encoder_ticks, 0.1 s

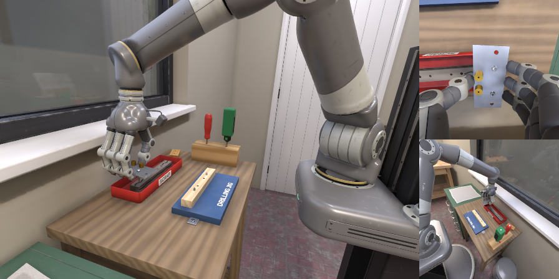R joints -53 36 -52 95 12 76 -114, 604 165 948, 1 4 -100, 9 99 4, 50, tips 0 -37 175, 30 36 178, 0 36 178, -30 36 178. Torso joints 674. Camera 242 616 1200, 29 -91 -29, -95 -32 5
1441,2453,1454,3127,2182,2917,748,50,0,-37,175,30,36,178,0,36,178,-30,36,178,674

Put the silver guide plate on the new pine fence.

1383,2435,1391,3186,2200,2903,847,35,0,-15,169,30,24,175,0,23,175,-30,23,175,675
